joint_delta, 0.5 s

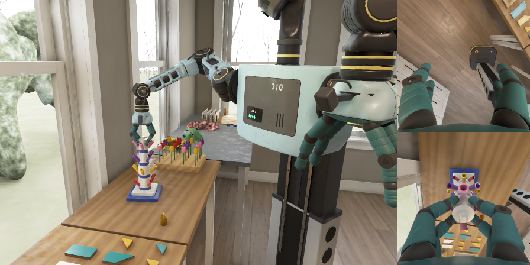R joints 48 119 -73 109 -77 65 24, 268 -562 256, 1 1 -100, -83 56 0, 15, tips 20 -15 129, 19 16 130, -19 17 130, -19 -18 130. L joints 106 91 -73 132 -66 114 -44, 296 331 449, 0 0 -100, 0 -100 0, 112, tips 19 66 131, 19 -66 131, -19 -66 131, -19 66 131. Torso joints 812. Base. Camera 670 518 604, -52 -81 -26, -84 53 1

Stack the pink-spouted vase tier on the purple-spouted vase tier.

R500500499500500499500526t498487502i500512501m500512501r500489501 B500500500
